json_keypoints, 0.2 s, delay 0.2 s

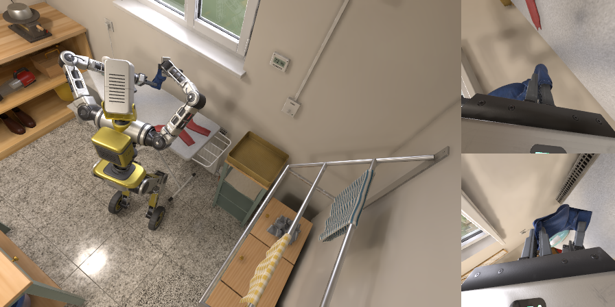R 520 13 1180, 64 50 -58, -53 -25 -81, 6. L 486 69 1033, 53 -73 -44, 28 64 -72, 4. Base. Camera -681 -676 2195, 60 6 -80, 33 -93 18
{"right": {"points": [442.8, -47.5, 1249.3, 526.8, 16.0, 1190.2, 512.7, 9.3, 1169.0]}, "left": {"points": [422.5, 155.9, 1085.1, 489.3, 76.3, 1024.0, 482.6, 61.0, 1041.2]}, "base": [0.0, 0.0, 0.000]}

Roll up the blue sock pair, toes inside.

{"right": {"points": [444.9, -47.5, 1240.6, 526.1, 17.0, 1179.3, 515.1, 12.4, 1163.2]}, "left": {"points": [422.1, 155.6, 1085.2, 485.0, 73.3, 1023.8, 486.5, 63.8, 1041.4]}}
